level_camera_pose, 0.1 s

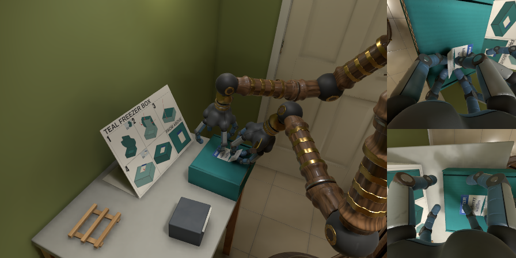R 120 734 954, -6 99 16, 30 17 -94, 99, tips 0 -60 179, 60 0 178, 0 59 179, -60 0 179. L 210 736 863, -47 85 24, -86 -38 -35, 28, tips 0 24 179, 25 1 179, 0 -24 179, -24 0 179. Base. Camera 1671, 2 59 81, 100 -4 0
R530684489494599516530517406099t500500500i500500500m500500500r500500500 L553684466453585524414462465028t500500500i500500500m500500500r500500500 B500500500

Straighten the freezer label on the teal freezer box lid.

R530685488493598518530520407112t500499500i500499501m501513503 L554684465453585524414462465027i499500500
